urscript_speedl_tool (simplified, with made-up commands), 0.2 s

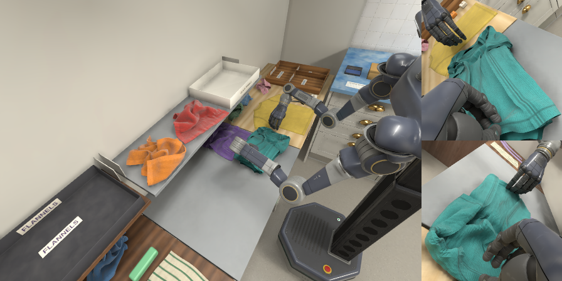R 353 911 989, -9 99 -12, -59 -15 -79, 16, tips 14 31 124, 22 62 126, 4 61 125, -13 61 122, -28 63 110. L 154 912 732, 0 100 0, -64 0 -77, 0, tips 16 -43 122, 21 -57 125, 4 -55 124, -13 -52 122, -27 -53 109. Base. Camera 978, -6 71 70, 100 8 0

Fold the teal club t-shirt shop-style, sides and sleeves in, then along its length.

right: speedl(in_tool([-0.007, 0.025, 0.034, 0.28, -0.01, -0.04]), a=5)
right: rq_move(181)
right: set_thumb([-0.001, -0.012, 0.002])
right: set_index([0.000, 0.013, 0.001])
right: set_middle([0.000, 0.014, 0.000])
right: set_ring([0.000, 0.022, 0.000])
right: set_little([-0.004, 0.027, 0.000])
left: speedl(in_tool([0.000, 0.000, 0.000, 0.00, 0.00, 0.00]), a=5)
left: rq_move(255)
left: set_thumb([0.000, 0.000, 0.000])
left: set_index([0.000, 0.000, 0.000])
left: set_middle([0.000, 0.000, 0.000])
left: set_ring([0.000, 0.000, 0.000])
left: set_little([0.000, 0.000, 0.000])
set_base([0.000, 0.000, 0.00])
